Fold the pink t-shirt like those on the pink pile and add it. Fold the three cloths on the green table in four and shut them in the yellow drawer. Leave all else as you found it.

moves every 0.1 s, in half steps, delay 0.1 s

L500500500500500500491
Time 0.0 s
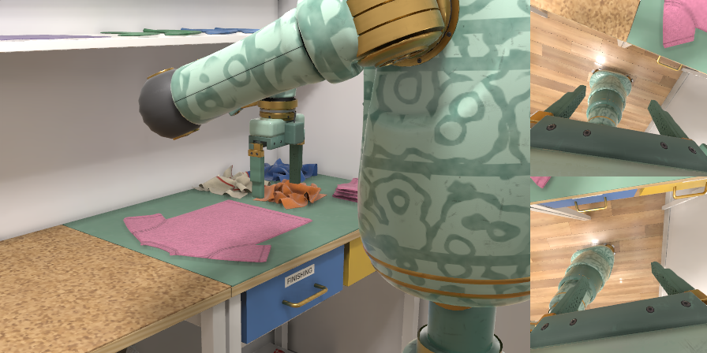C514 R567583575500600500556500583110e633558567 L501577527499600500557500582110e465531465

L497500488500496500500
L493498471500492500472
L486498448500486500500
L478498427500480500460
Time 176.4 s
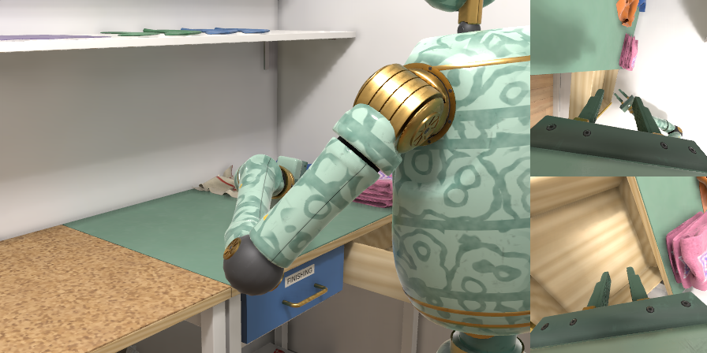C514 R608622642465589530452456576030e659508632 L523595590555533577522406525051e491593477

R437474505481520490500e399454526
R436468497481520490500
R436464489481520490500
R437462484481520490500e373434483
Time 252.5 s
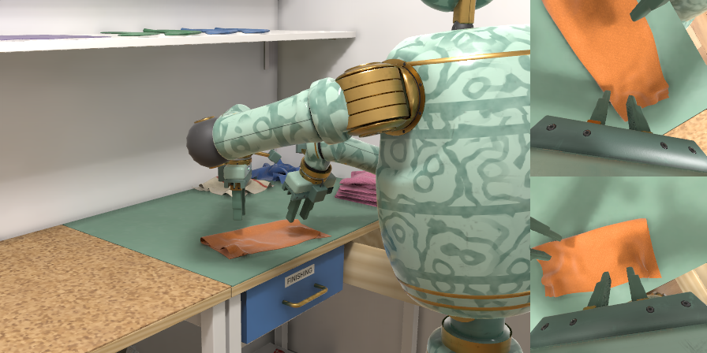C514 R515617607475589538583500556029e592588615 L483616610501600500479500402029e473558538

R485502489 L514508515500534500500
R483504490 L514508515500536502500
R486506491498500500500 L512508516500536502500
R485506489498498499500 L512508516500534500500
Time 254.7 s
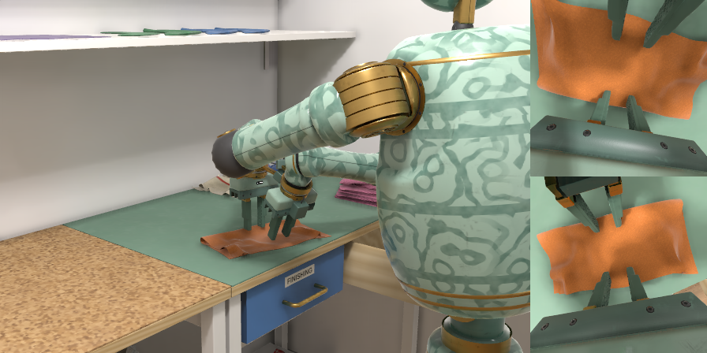C514 R505626600476591535582500557029e584586609 L491627619501600500418500443029e483566547

hold
hold
hold
R502500500 L500502500
R500502500
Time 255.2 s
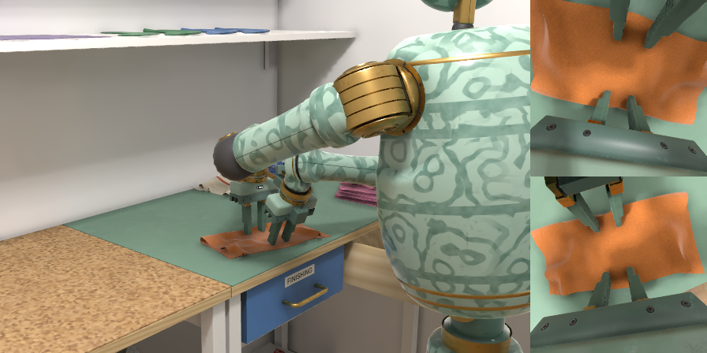C514 R505628600476591535582500557029e584586608 L491629619500600500418500443029e484566547

R500504500 L500502500
R500504500 L500504500
R500504500
L502502501
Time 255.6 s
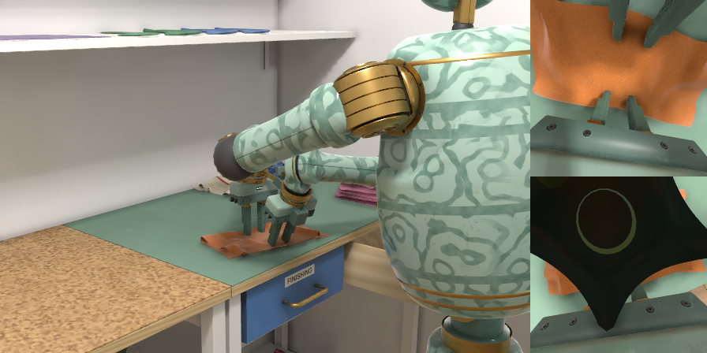C514 R505628600476591535582500557029e584586608 L491629619500600500418500443029e484567547

R500504500 L500502502
hold
L500502500
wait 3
L500504500
R500504500500500500496 L500504500500500500496
hold
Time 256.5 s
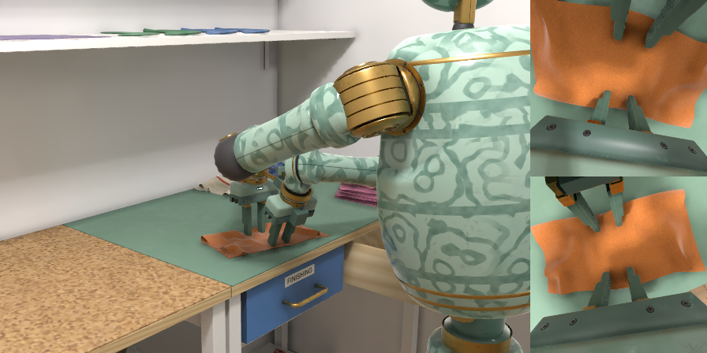C514 R505629600476591535582500557029e584586608 L491629619500600500418500443029e484567547

L498504500500500500497
hold
L500506500
hold
L500504500
hold
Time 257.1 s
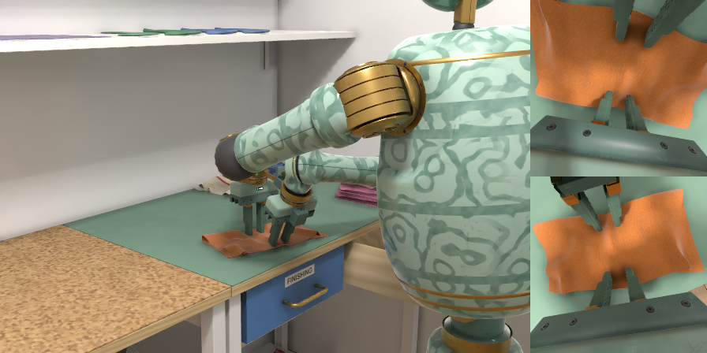C514 R505629600475590535582500557025e584586608 L491629619500600500418500443023e484567547

R500506502 L498506500500500500503
hold
R500504502 L500504500500500500497
hold
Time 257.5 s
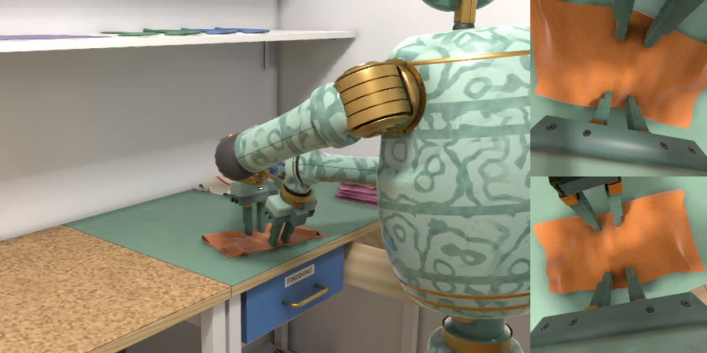C514 R505628600475590535582500557025e584586608 L491629619500600500418500443023e484567547

hold
L498506500
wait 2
L500504500500500500503
R500506502
hold
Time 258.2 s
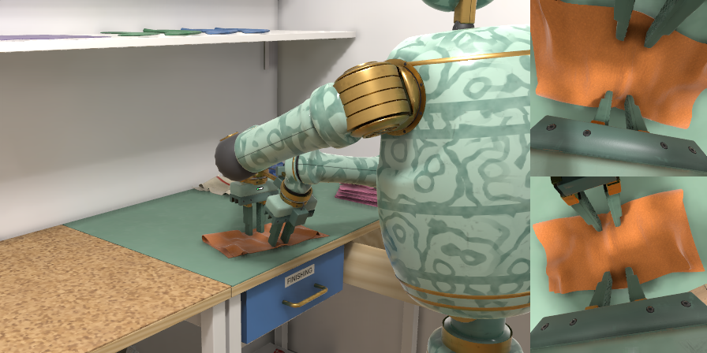C514 R505629600475590535582500557025e584586608 L491629619500600500418500443025e484567547

L498506499500500500497
R500504502
hold
hold
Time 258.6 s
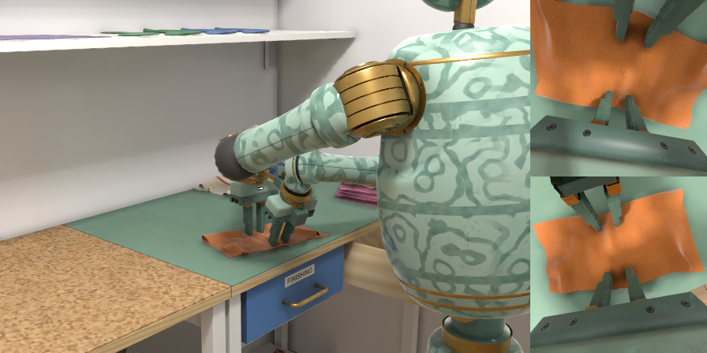C514 R505629600475590535582500557025e584586608 L491629619500600500418500442023e484567547

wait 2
R500506502
L500504500500500500503
hold
R500504500 L500506500
L498506499500500500497
hold
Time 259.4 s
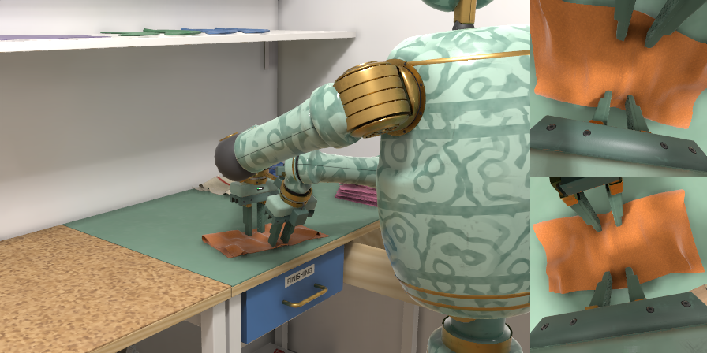C514 R505629600475590535582500557025e584586608 L491629619500600500418500442023e484567547

hold
R500506502
hold
hold
R500504502 L500506500500500500503
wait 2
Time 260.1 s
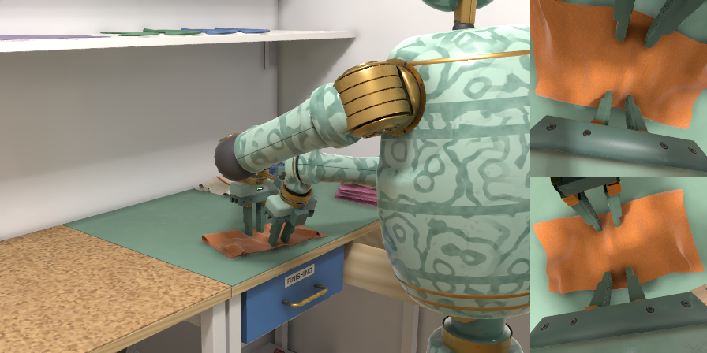C514 R505628600475590535582500557025e584586608 L491629619500600501418500442026e484567547

L498506499498500500497
R500506502
hold
hold
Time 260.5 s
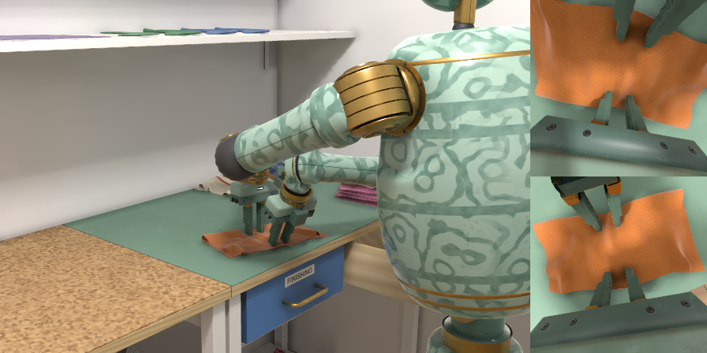C514 R505629600475590535582500557025e584586608 L491629619500600500418500442023e484567548

hold
hold
R500504500
hold
R500506502
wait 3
R500504502500502500495 L500504500500500500497
hold
L498506499
R500506500500500498497 L498506499500500500497
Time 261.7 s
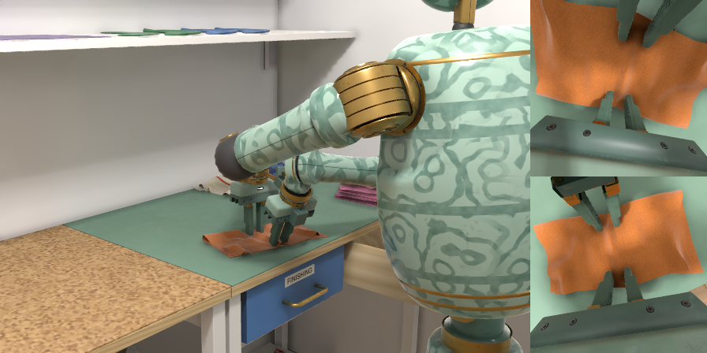C514 R505628600475590535583501556021e584587608 L491629619500600500418500442020e484567547

hold
L500506500
R500504500498500500497 L500506500500500500497
hold
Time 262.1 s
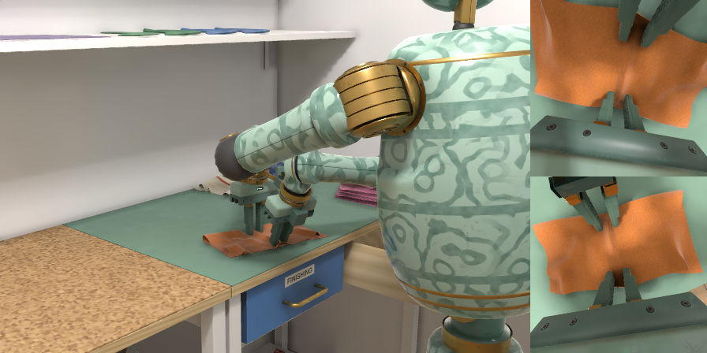C514 R505629600476591535582500557015e584586608 L491629619500600500418500442015e484567547

R502506501500500500497 L500506500500500500497
hold
R500504502500500500497 L500504500500500498497
hold
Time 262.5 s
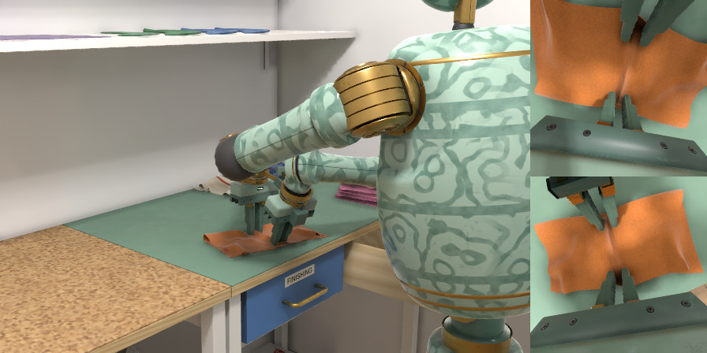C514 R505628600475590535582501557012e584587608 L491629619500600500418500442010e484567547

R500506502500500498500 L500506500500500500497
hold
R500506500500500500494 L500506498500500500495
R502504500500500500494
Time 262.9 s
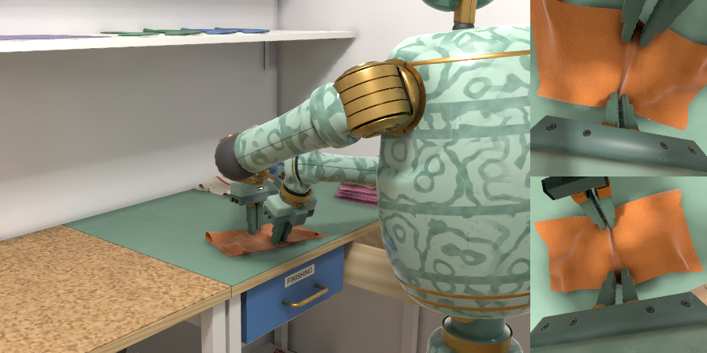C514 R505628600475590535582501557007e584587608 L491629619500600500418500442002e484567547

R502506501
hold
hold
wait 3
R502498500 L500498500
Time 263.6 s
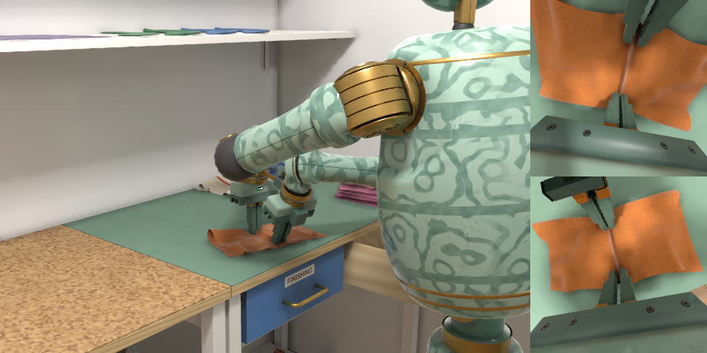C514 R505628600475590535582501557007e584587608 L491629619500600500418500442002e484567547

R502490500 L500490500
R500478500 L498476500
R500466500 L500466500
R501464498 L500464500
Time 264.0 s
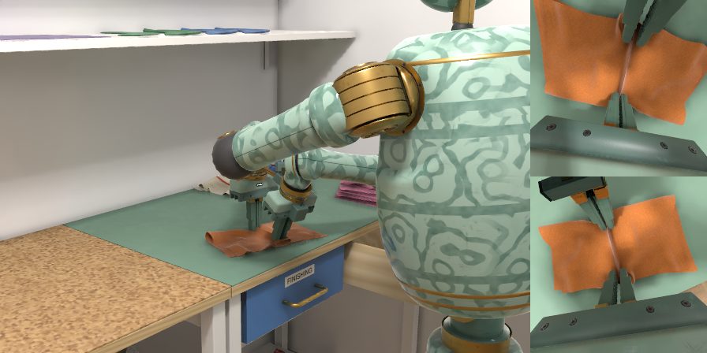C514 R505624600475591535582501557007e584586608 L491625619500600500418500443002e483565547

R502466500 L500466500
R500466500 L500466500
R500466500 L500466500
R500472498e492490502 L500472500
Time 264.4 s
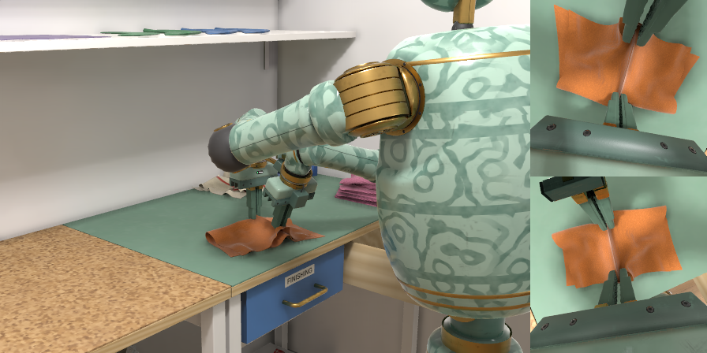C514 R505617600475591535582501557007e583585608 L491618619500600500418500442002e481561547

R501480498 L502480500
R502490500
L500496500
hold
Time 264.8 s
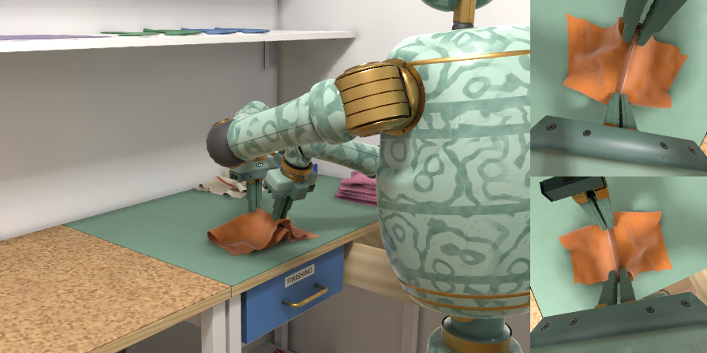C514 R505614600476591535582500557007e582584608 L491615619500600500418500442002e480560547

hold
hold
R500490498 L502490500
R500480498 L502480500
R502468500 L500468498
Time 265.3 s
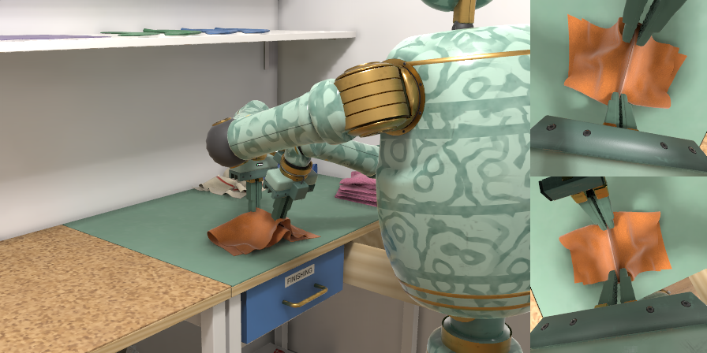C514 R505613600476591535582500557007e581584608 L491614619500600500418500442002e480559547

R502460500 L500460498
R500456500e486480510 L500456500
R500456500e483466523 L500456500
R500456500e484460527 L500456500
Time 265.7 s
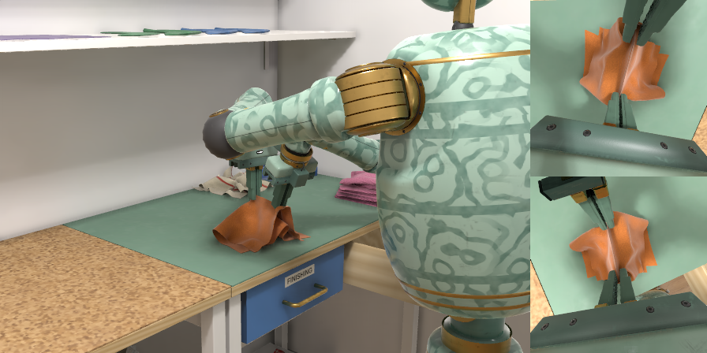C514 R505604600475590535582501557007e579580610 L491605619500600500418500442002e478554548

R500456498e484456528 L502456500
R500456500e485452530 L502456500
R500458500e487448532 L500458500
R500464500e490454525 L500466500
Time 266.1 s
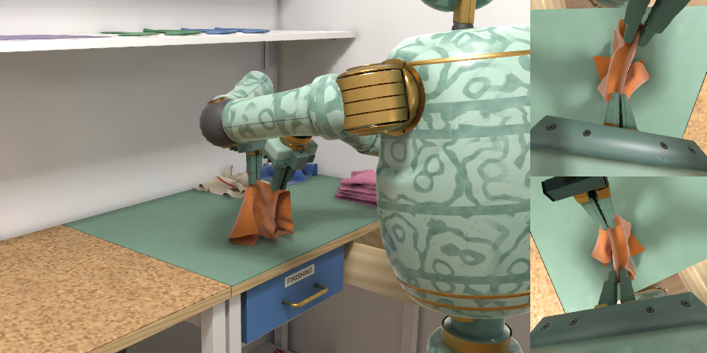C514 R505595600476590535582500557007e575569616 L491596619500600500418500442002e477548548

R501474498e494466518 L502476500
R501486498e498482509 L501486498
Re499494504
hold
